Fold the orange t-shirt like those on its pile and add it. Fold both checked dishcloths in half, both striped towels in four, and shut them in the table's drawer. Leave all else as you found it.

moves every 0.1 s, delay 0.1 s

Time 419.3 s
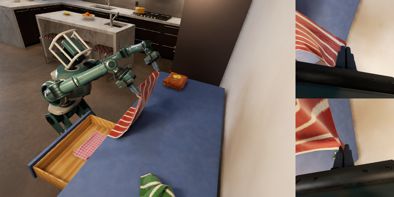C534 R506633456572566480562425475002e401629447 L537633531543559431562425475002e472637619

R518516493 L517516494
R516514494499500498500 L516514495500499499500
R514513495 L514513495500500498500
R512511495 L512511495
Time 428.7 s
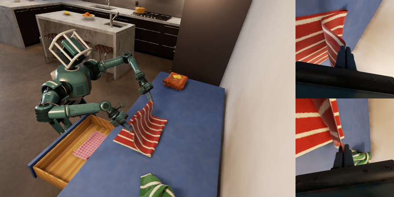C534 R498689440574564479560424476002e386652426 L530689518546557432560424475002e476651625

R486517502501501503500 L489516508503498503500
R488516501501501503500 L491516507503498503500
R489514501501501503500 L492514507503498502500
R491513501501500503500 L493513506502498501500
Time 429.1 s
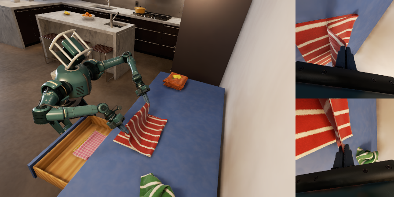C534 R492696442571568481563427474002e383655425 L524696521544562435563427474002e476651627

R492511500 L495511506502498501500
R494509499500501502500 L497509505502498502500
R496505498 L499505504
hold
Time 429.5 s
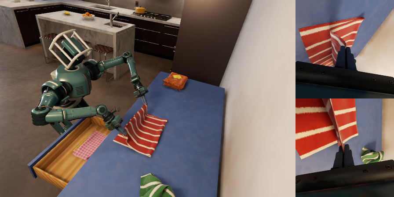C534 R489701443569570481565429473002e382656424 L521701522544564437565429473002e476652627

hold
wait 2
R501495497500500500500 L504496502500499499500
R503491497500500499500 L506491501500499498500
R505487496499500498500 L507487501500499498500
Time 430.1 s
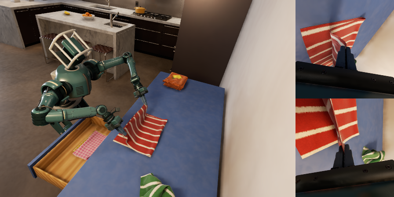C534 R489701443569570482565429473002e382656424 L521701522544564437565429473002e476652627

R506485496499501497500 L508484500500499498500
R507482496499501497500e501492503 L511481499500499497500e499491497
R508479495498500497500 L512479498499499496500e498490496
R510477494498500496500 L514477497499499496500
